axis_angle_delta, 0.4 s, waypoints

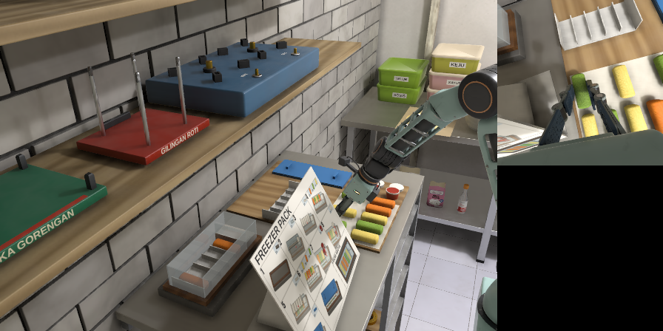R 510 -201 65, 49 -1 -87, 0 -100 1, 30. Base. Camera 168 881 825, 45 -77 -46, -87 -48 -5

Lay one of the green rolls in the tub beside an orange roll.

position: 6.0 0.7 4.5; rotation: 0.67 -0.02 0.75 4.2; gripper: 0.1
base: 0.0 0.0 0.0
